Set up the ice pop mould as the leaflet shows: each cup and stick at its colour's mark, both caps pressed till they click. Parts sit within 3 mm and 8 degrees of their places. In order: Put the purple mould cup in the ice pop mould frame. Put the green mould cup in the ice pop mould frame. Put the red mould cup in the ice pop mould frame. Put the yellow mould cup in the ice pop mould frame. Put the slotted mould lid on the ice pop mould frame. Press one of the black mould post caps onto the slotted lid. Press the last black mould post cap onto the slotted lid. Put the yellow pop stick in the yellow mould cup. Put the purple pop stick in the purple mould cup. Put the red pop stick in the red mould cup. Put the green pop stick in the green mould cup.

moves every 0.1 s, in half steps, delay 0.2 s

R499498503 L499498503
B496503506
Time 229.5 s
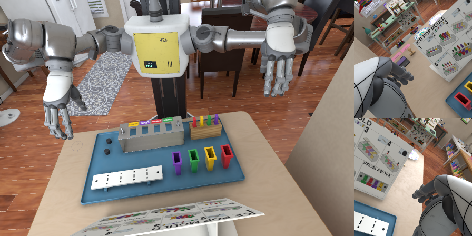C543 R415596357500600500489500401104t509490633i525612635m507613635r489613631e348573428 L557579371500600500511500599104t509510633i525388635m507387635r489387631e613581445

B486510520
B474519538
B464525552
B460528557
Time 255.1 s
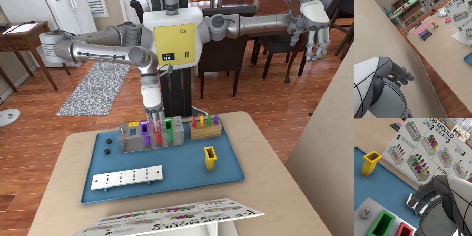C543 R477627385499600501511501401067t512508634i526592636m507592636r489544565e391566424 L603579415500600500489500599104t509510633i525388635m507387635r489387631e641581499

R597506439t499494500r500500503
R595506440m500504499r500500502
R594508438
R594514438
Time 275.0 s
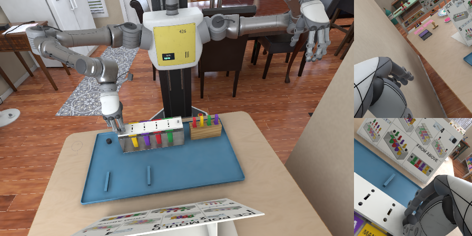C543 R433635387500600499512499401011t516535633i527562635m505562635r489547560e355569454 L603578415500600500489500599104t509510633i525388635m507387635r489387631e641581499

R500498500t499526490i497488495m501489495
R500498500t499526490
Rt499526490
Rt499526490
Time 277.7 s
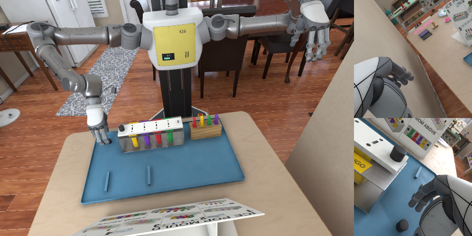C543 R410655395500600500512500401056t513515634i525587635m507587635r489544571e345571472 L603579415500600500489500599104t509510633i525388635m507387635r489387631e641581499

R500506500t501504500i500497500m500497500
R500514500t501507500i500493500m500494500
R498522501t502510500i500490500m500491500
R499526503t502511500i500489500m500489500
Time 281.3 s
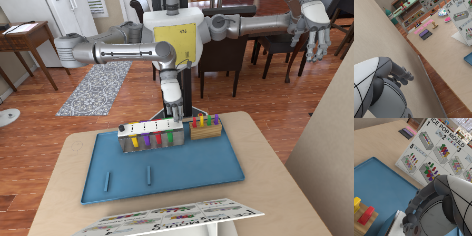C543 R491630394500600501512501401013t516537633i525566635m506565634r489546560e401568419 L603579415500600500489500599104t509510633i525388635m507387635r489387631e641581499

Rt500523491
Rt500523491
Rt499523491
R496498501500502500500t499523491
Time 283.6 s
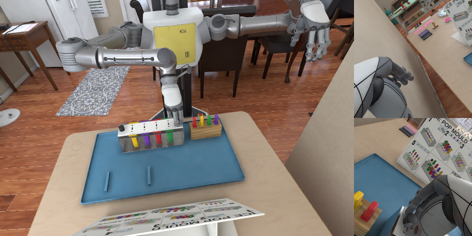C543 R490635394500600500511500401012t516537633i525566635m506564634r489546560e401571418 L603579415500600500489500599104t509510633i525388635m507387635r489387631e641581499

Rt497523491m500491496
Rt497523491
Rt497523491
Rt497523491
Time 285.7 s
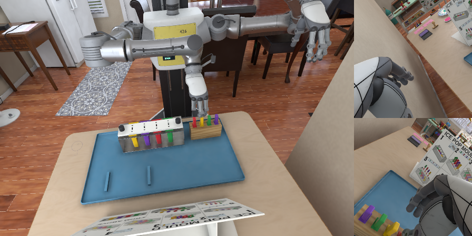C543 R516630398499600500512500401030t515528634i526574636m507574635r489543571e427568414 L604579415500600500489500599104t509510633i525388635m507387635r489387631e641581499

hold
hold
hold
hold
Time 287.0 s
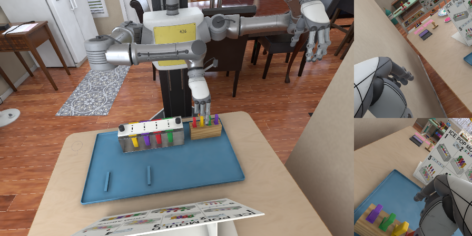C543 R517632399500600500512500401071t509491633i517608635m506548583r489543571e428569414 L603579415500600500489500599104t509510633i525388635m507387635r489387631e641581499

Rt501505501i500499500m500499498
R498502501t501509501i499494501m500500499
R496508501t502511501i500490501
R494514502t502511500i500490500
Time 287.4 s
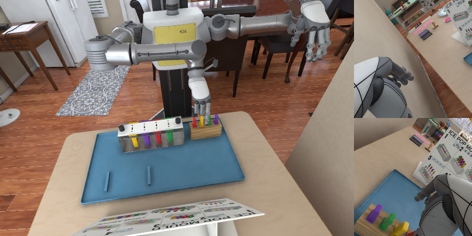C543 R517633399500600500512500401066t510495634i516607636m507547580r489543571e428569414 L603579415500600500489500599104t509510633i525388635m507387635r489387631e641581499

R494516500500502500500t502510500i500490500
R496518500t502510500i500491500
R496518501t502510500i500490500
R496518501t502510500i500490499
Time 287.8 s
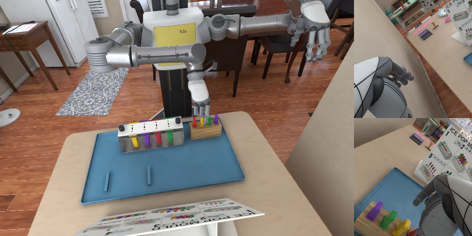C543 R516636398500600500511500401046t512509634i516594636m507547580r489543571e428571413 L603579415500600500489500599104t509510633i525388635m507387635r489387631e641581499

R496516501t502510500i500490499
R496516501t502509500i500491500
R498514501t501507500i500490500
R499512503t501507500i500489500
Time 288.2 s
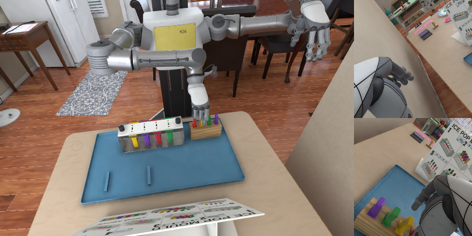C543 R516640398500600500511500401027t514521634i516581635m507547580r489543571e428573413 L603579415500600500489500599104t509510633i525388635m507387635r489387631e641581499

R499508503t501508500i500489500
Rt501509500i500489500
Rt502510500i501490500
Rt501509500i500495500
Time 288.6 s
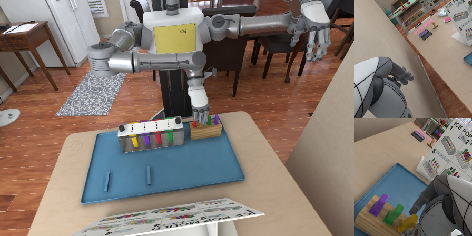C543 R516642398500600500511500401011t515530634i517568636m507547580r489543571e428575413 L603579415500600500489500599104t509510633i525388635m507387635r489387631e641581499

Rt499499500
R498490501t500503498i501494497m500500499r500500499
R498472501t500508497i502489496m500500496r500500497
R496446501t501512496i502489496
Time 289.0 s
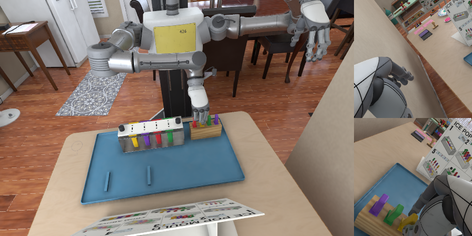C543 R516642398500600500511500401007t516533634i517564636m507547580r489543571e428574413 L603579415500600500489500599104t509510633i525388635m507387635r489387631e641581499

R496418501t501513497i502489497m500500496r500500497
R494398502t501512497m500500497r500500497
R485392501t501512497m500500497r500500497
R466402496t501511497m500500497r500501497
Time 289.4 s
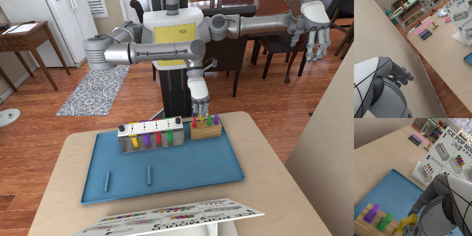C543 R515626398500600500511500401005t516534634i518563635m507547575r489543567e426565414 L603579415500600500489500599104t509510633i525388635m507387635r489387631e641581499

R436422490t501511497m500500497r500501497
R411448487t501511497m500500497r500501497
R395474485t501512497m500500497r500501497
R391492484
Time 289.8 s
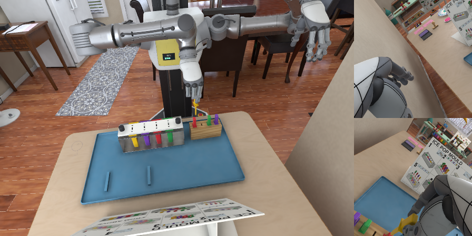C543 R504610397500600500511500401005t516534634i518563635m507547571r489545563e413557419 L603579415500600500489500599104t509510633i525388635m507387635r489387631e641581499

R391502484t501512497m500501497r500501498
R391506484
R391508484
R391508484
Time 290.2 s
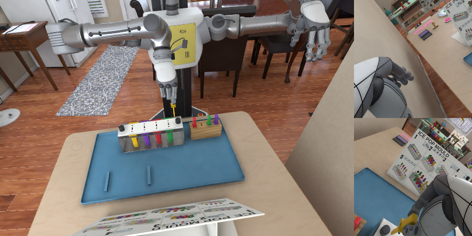C543 R481610393500600500511500401006t516534634i518563635m507548568r489546560e391558426 L603579415500600500489500599104t509510633i525388635m507387635r489387631e641581499

R391506484
R391506484
R393508483
R405512487
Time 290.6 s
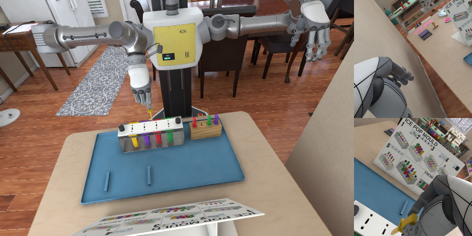C543 R459611390500600500511500401006t516534634i518563635m507548568r489546560e371561438 L603579415500600500489500599104t509510633i525388635m507387635r489387631e641581499

R430518491
R457518495
hold
R496500501
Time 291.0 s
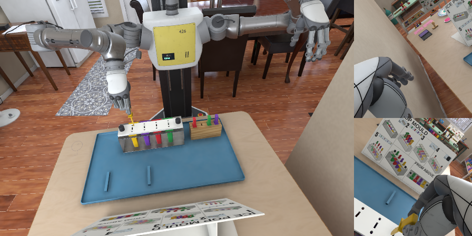C543 R443615388500600500511500401006t516534634i518563635m507548568r489546560e360564448 L603579415500600500489500599104t509510633i525388635m507387635r489387631e641581499

hold
R499498503
hold
hold
R501500502
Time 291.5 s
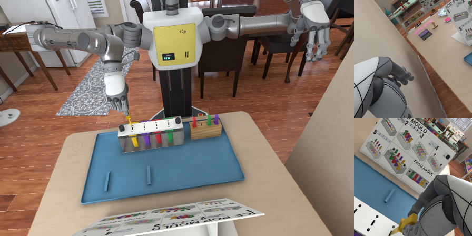C543 R443615388500600500511500401006t516534634i518563635m507548568r489546560e360564449 L603579415500600500489500599104t509510633i525388635m507387635r489387631e641581499

hold
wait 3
R499504503499502498500
R499508503497504499500
R499508503
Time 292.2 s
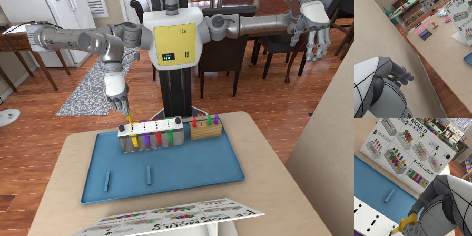C543 R443616388500600500510500401006t516534634i518563635m507548568r489546560e360564449 L603579415500600500489500599104t509510633i525388635m507387635r489387631e641581499

R499508503
R499510503
R499508503
hold
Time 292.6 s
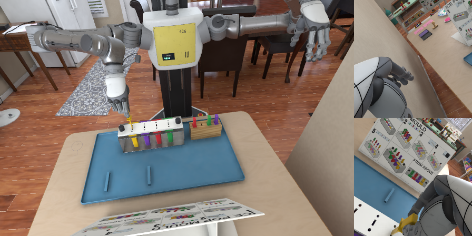C543 R443618388500600499509499400006t516534634i518563635m507548568r489546560e360565448 L603579415500600500489500599104t509510633i525388635m507387635r489387631e641581499

hold
hold
R498514501
R498530501500502500500
R498542501
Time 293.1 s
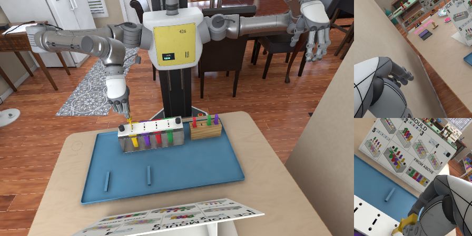C543 R443619388500600499509499400006t516534634i518563635m507548568r489546560e360566448 L603579415500600500489500599104t509510633i525388635m507387635r489387631e641581499

R499542503
R499542503
R499534503
R499520503
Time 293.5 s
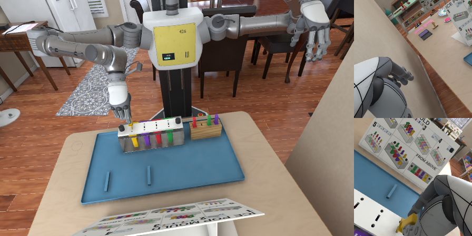C543 R443627388500600499508499400006t516534634i518563635m507548568r489546560e360569447 L603579415500600500489500599104t509510633i525388635m507387635r489387631e641581499

hold
hold
hold
hold
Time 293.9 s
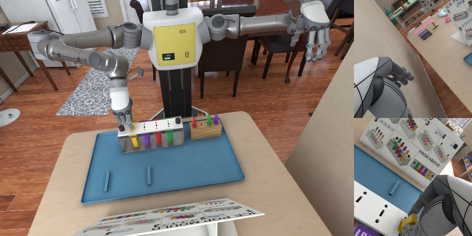C543 R443631388500600499508499400006t516534634i518563635m507548568r489546560e360571447 L603579415500600500489500599104t509510633i525388635m507387635r489387631e641581499

Rt503509497i501492497r500501500
Rt501503499i500497499r500501500
R498496501t500499500i500501500r500499500
R498492501r500499500
R499476503t500499500i500501500
R501454502t500499500
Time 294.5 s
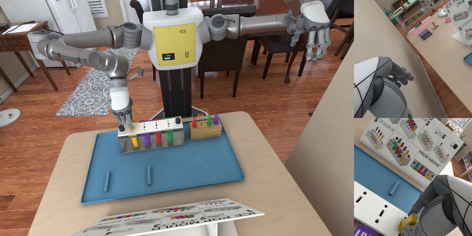C543 R443631388500600499508499400008t516533634i517565636m507548568r489546560e360570447 L603579415500600500489500599104t509510633i525388635m507387635r489387631e641581499

R501426502t500497500i500503500
R508412503t499494500i499508500m500499503r500499503e513464499
R542428509t499491500i499511500m500499505r500499506e533468474
R578460513t498490500i499512500m500497506r500498508e558480445
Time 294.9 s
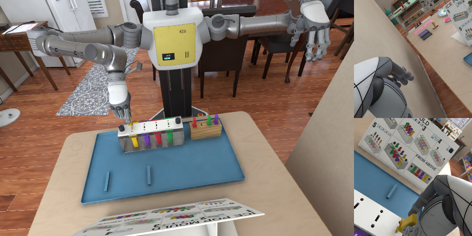C543 R443620388500600499508499400011t515530634i517567636m507548568r489546560e360565448 L603579415500600500489500599104t509510633i525388635m507387635r489387631e641581499

R598492516503498501500t498490500i499511500m500500507r500499506
R605510517t499491500i500510500m500500507r500499505
R604516520t499495500r500500503
R604514520t500498500
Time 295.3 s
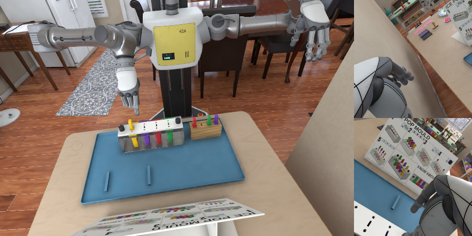C543 R459613390500600500509500400029t513519634i516582636m507546576r489543569e374562435 L603579415500600500489500599104t509510633i525388635m507387635r489387631e641581499

R604514520m500500501
R604516520
R603516518499498498500
R602516519
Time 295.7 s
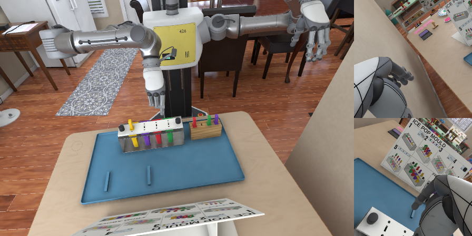C543 R482617393500600500509500400035t513515634i516586636m507547580r489543571e395563423 L603579415500600500489500599104t509510633i525388635m507387635r489387631e641581499

R602516519
R602516519500498500500
R602516519
R602516519
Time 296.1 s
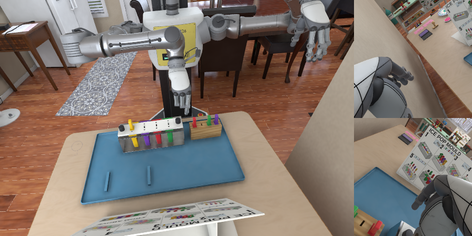C543 R504620397500600501510501400035t513515634i516586636m507547580r489543571e417564416 L603579415500600500489500599104t509510633i525388635m507387635r489387631e641580499

R594526517
R583536515
R556542511
R526538505
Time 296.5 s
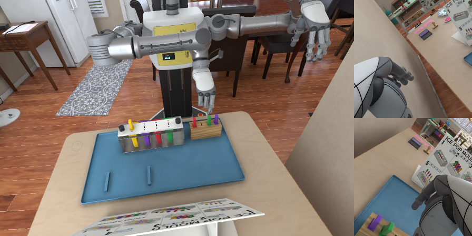C543 R525625400499600501510501401035t513515634i516586636m507547580r489543571e438567414 L604579415500600500489500599104t509510633i525388635m507387635r489387631e641580499

R505522502
R497508503499498498500
R497500503
hold
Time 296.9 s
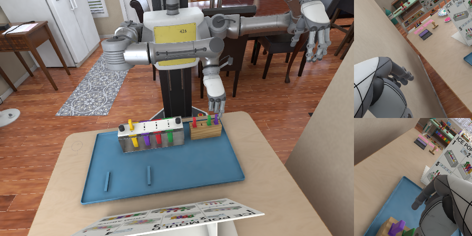C543 R531632400500600501510501401035t513515634i516586636m507547580r489543571e442570414 L603579415500600500489500599104t509510633i525388635m507387635r489387631e641580499

R498498501
hold
hold
R496498500
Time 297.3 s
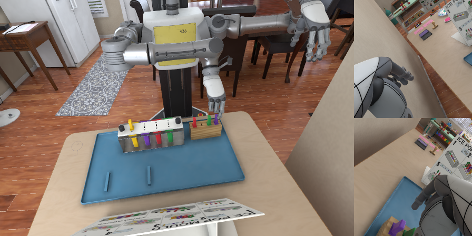C543 R531632400500600501511501401035t513515634i516586636m507547580r489543571e442570414 L603579415500600500489500599104t509510633i525388635m507387635r489387631e641581499

hold
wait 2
R501508504t501503500i500496500
R503520503t501506500i500493500
R503532503498500501500t502509500i500490500
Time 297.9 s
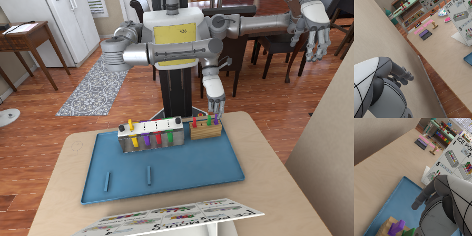C543 R530632400500600500511500401035t513515634i516586636m507547580r489543571e442571414 L603579415500600500489500599104t509510633i525388635m507387635r489387631e641580499

R503534501t502510500i500489500
R501532502t502509500i500489500
R498526501t501509500i500489500
R497514503t501510500i500492500
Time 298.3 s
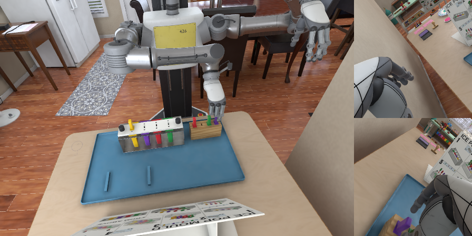C543 R532639400500600500511500401019t514525634i516574636m507547580r489543571e444575413 L604579415500600500489500599104t509510633i525388635m507387635r489387631e641580499

R499504503t502510500i501494500
Rt500500499i501496499
Rt500503498i501491497m500500499r500500499
R498494501t501508497i502487496m500500496r500500497
